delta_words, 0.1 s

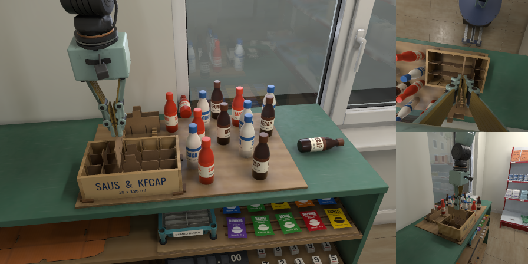R -223 458 728, -1 99 10, -99 0 -10, 2. Base. Camera 647, -1 55 84, 100 2 0

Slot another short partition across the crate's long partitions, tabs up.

R right 1 down 11 close 2 B500500500
